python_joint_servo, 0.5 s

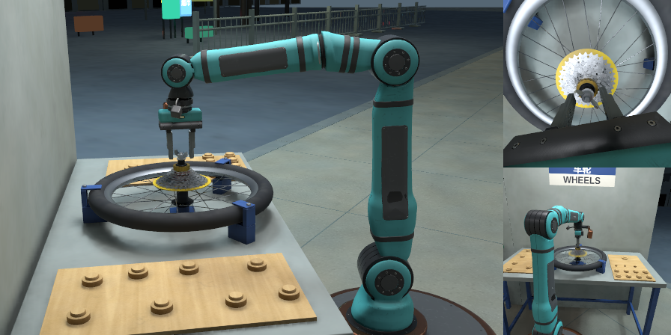R joints 19 -3 101 0 82 75, 601 -184 178, 0 0 -100, 100 -6 0, 45. Camera 884 1357 601, -29 -92 -28, -95 30 0
arm.servo_j([0.328, -0.046, 1.757, 0.001, 1.424, 1.306])
arm.gripper.move(0.045)

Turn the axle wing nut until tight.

arm.servo_j([0.332, -0.061, 1.673, 0.001, 1.524, 1.303])
arm.gripper.move(0.084)
